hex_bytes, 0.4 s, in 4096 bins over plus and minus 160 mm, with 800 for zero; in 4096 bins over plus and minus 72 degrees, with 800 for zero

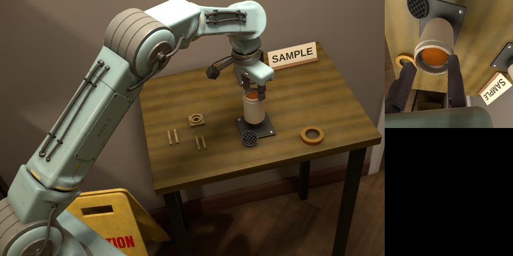R 39 783 892, 0 100 -1, -59 1 81, 46. Camera 922, -10 71 69, 99 13 0

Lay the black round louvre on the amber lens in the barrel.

8048417D98008008005DA
